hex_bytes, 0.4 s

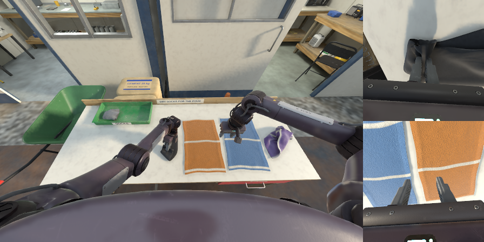R 253 608 333, 0 100 9, -100 -1 4, 50. L -94 786 330, -23 87 -43, 41 49 77, 7. Base. Head 0 54. Camera 1639, 0 81 58, 100 0 0

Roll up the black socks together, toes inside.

7FC7FD8038008008008CC8017FE802800800800D16800800800800800
